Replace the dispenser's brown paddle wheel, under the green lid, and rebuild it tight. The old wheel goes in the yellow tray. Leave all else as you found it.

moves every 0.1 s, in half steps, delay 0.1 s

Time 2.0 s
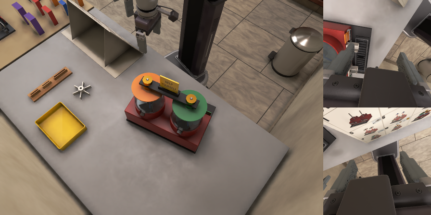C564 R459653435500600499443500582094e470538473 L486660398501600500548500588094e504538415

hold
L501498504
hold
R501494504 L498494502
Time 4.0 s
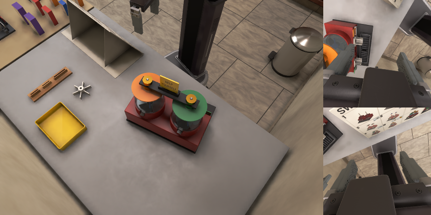C564 R459630435500600500443500582094e470515473 L485637398500600500548500588094e504514416

B501502503
B505508513
B509515525
B513523537
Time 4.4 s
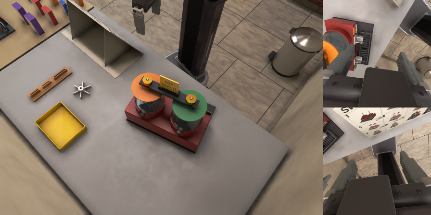C564 R460629432500600499441501581094e471515471 L487636395500600499546501589094e505514414

B516529547
B519535556
B522540564
B523544570
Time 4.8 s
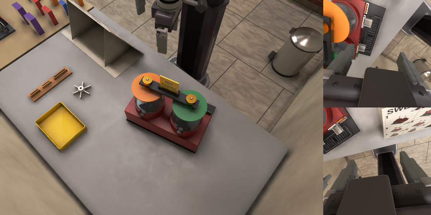C564 R473629406500600499429500571094e476515450 L505637374500600500531500595094e518514398

B524546574
B524546574
B524547575
B523545572
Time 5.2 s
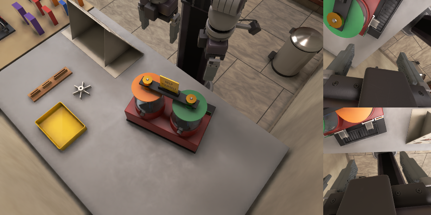C564 R498629374500600499415500553094e491515418 L537637350500600500509500600094e544514377

B522541566
B520537559
B517531550
B513525540
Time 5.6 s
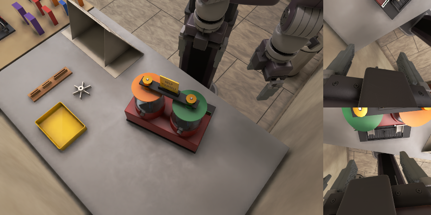C564 R527630351500600500406500535094e511515392 L569637336500600500489500599094e571514363

B510518530
B506510518
hold
hold
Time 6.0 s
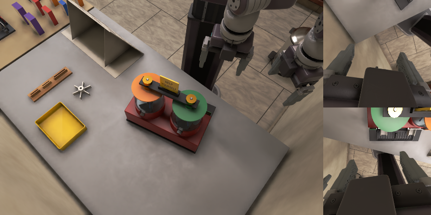C564 R539629344500600499404500528094e522515382 L582637332500600500481500598094e584514358

hold
hold
hold
hold
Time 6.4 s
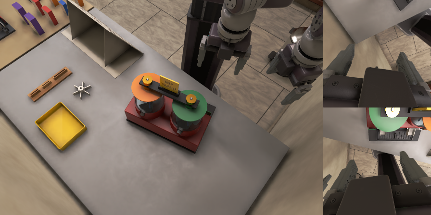C564 R537629345500600499404500528094e522515382 L581637333500600500482500598094e584514358

hold
hold
hold
R479496505500508500460 L483496502500516500460
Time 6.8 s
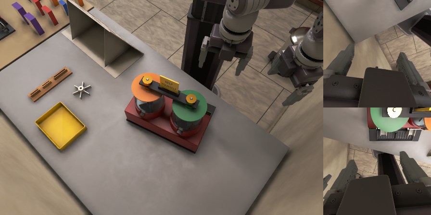C564 R538629344500600499404500528094e522515381 L581637332500600500482500598094e584514358

R460494504500516500460 L466496501500534500460
R436490503500528500460 L443496498500556500460
R412486504500538500500 L421496496500578500500
R400484507500544500500 L408494495500590500500
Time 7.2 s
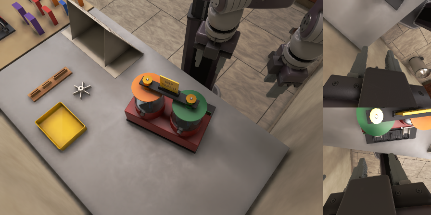C564 R527628344500600499410500543040e517513382 L572636332500600500515500599039e580514358

R397484508500546500500 L403494495500594500500
R399486509499546502500 L405494496499592502500
R400488507501548503500 L403492495499592502500
R402494506501548503500 L403494495501590503500
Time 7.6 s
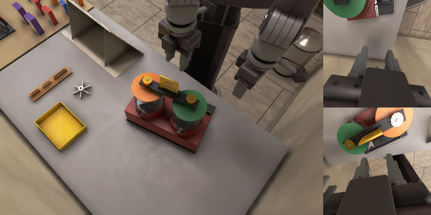C564 R504625346501600499430501572039e504509384 L551636330501600500576500566039e568516359

R403504504501548503500 L403494493501590503500
R410524505501544503500 L404494494499588502500
R423540505501540503500 L412494495499580502500
R446540504499530502500 L432496497501560503500
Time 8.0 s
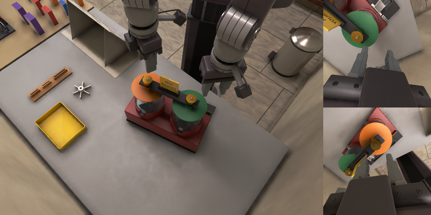C564 R484628346501600500459500591039e492511383 L530635328501600499600499504039e557520361

R468532501499518502500 L458496499501538503500
R487516503 L482496500499520502500
L496498503
hold
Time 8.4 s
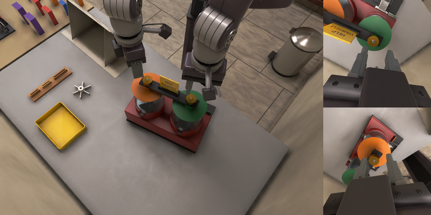C564 R477634347500600500470500595039e487516379 L522634327500600500598500478039e552523361

hold
hold
hold
L502498501
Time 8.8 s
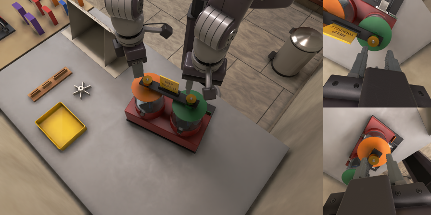C564 R477634347500600500470500595039e487516379 L522634327500600500598500478039e552523361

L504498502
hold
hold
hold
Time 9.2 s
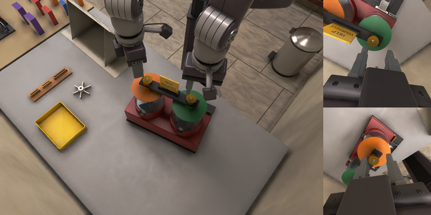C564 R478634347500600500470500595039e487516379 L522634327500600500598500478039e552523361

hold
R509504500 L498506504
R518514500 L495518504
R526528498 L493532505
R531538496 L489544508500498500500
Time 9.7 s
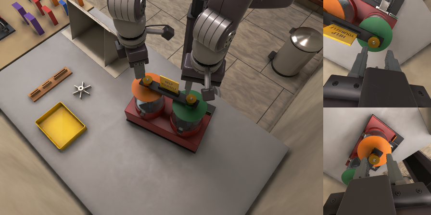C564 R479636346500600500470500595039e488517378 L521636328500600500598500478039e551524360

R528544499 L492548507
R518544500 L495546504
R508532502 L498532504
R504518502 L501518503
